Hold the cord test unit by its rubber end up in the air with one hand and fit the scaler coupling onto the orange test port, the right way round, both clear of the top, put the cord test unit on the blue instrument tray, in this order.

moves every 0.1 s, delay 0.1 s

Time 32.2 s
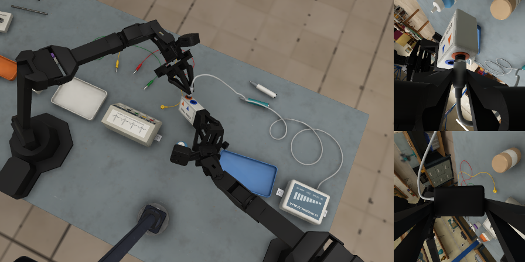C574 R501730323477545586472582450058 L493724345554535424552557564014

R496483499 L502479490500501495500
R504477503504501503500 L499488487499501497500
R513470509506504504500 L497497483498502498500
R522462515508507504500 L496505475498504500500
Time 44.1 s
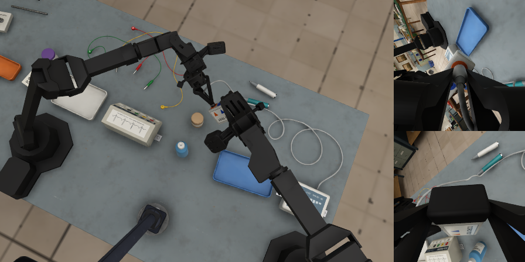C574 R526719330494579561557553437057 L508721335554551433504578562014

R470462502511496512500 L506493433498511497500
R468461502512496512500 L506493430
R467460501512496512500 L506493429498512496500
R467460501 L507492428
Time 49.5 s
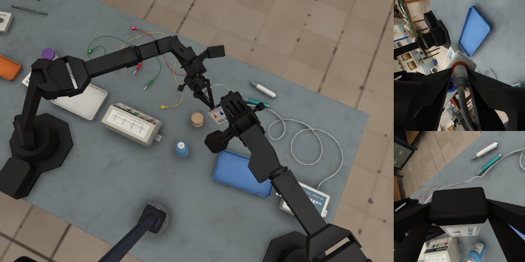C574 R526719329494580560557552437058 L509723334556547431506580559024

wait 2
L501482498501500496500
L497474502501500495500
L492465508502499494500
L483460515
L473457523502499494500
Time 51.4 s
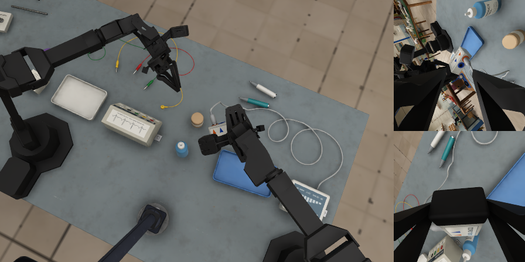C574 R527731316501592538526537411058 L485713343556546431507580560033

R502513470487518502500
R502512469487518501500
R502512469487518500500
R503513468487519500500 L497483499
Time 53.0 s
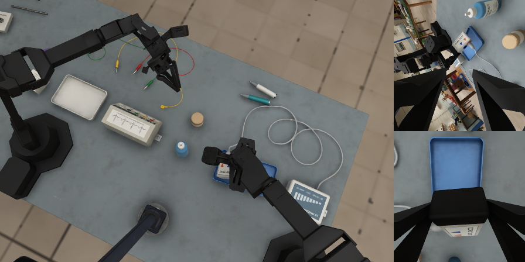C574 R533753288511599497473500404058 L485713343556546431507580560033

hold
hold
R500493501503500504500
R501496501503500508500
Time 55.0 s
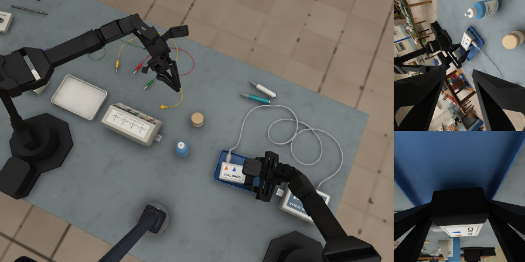C574 R539770288449585515470499405058 L485713343557546431507580560033

R502506503
hold
R502502502
hold
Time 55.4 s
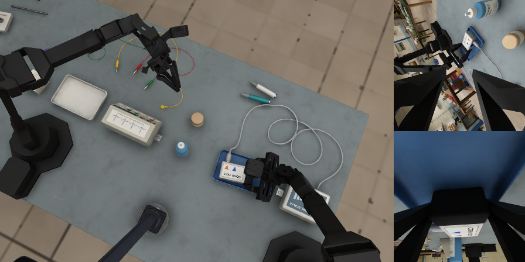C574 R539772288446582518468499405058 L485713343557546431507580560033

R503502500500501500510
R503502500500501499507
R502501500
R501491504502501500500
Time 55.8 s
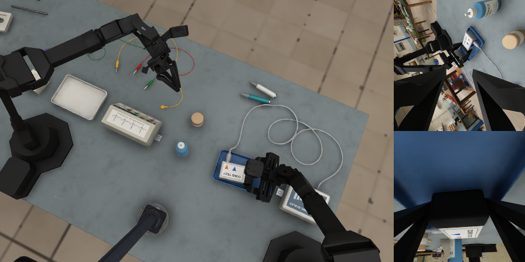C574 R539773288446582518468499405065 L485713343557546431507580560033

R499481506503500501500
R498468505504500502500
R499456504
R500447501505499502500
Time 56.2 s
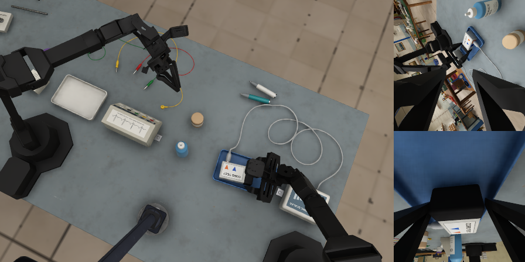C574 R539769288446582518467499406065 L485713343557546431507580559033

R502442497
R504443494
R506448492
R506458493
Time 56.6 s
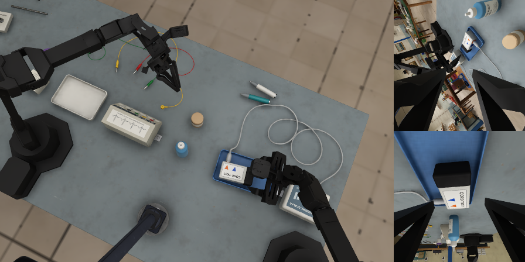C574 R539754285445581518468499405065 L485713343557546431507580559033

R505468495503500500500
R503478499
hold
hold
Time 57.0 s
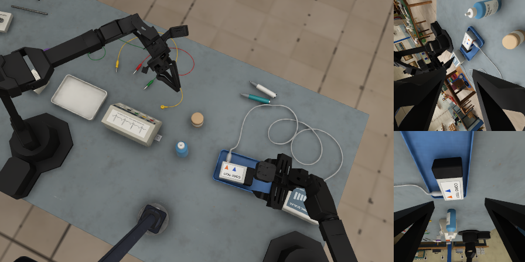C574 R541747282445582517469499405065 L485713343557546431507580559033

hold
R501490506
hold
hold
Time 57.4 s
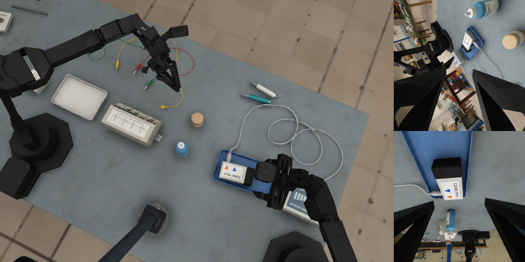C574 R541747281445582517469499405065 L485713343557546431507580559033

hold
hold
hold
hold
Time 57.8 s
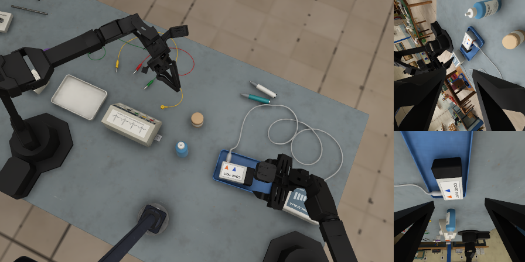C574 R541747281445582517469499405065 L485713343557546431507580559033

done
